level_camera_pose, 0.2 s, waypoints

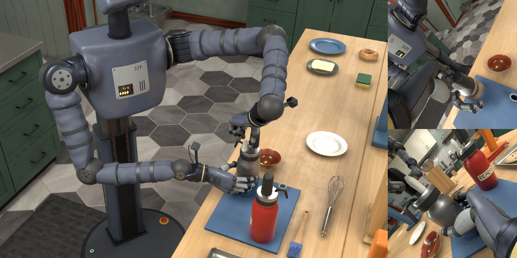R 186 1003 1129, 84 17 52, 53 0 -85, 73, tips 15 2 124, 21 90 125, 4 90 125, -13 89 121, -28 88 109. L 171 868 1126, -2 100 2, 52 3 -85, 32, tips 15 -23 124, 24 -70 125, 6 -70 126, -10 -41 65, -22 -40 58. Base. Camera 1106, 0 59 81, 100 -1 0
R546751532584517552553500415073t500500500i500500500m500500500r500500500l500500500 L543717531498600502552503415032t500500500i500500500m500500500r500500500l500500500 B500500500

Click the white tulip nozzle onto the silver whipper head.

R546751532584517552553500415077t500497500i500503500m500503500r500503500l500502499 L542715531498600502552503415033t500501500r500500501l500500502
